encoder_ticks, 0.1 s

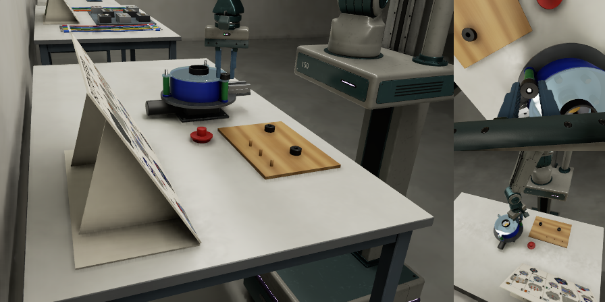R joints -29 34 -42 130 46 32 65, 436 -47 135, 0 0 -100, 91 -41 0, 25. Torso joints 613. Base. Camera 897 982 431, -38 -82 -42, -92 40 4
1720,2439,1566,3523,2570,2414,2788,25,613,0,0,2048

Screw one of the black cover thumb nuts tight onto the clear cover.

1659,2474,1491,3521,2630,2454,3052,1,613,0,0,2048
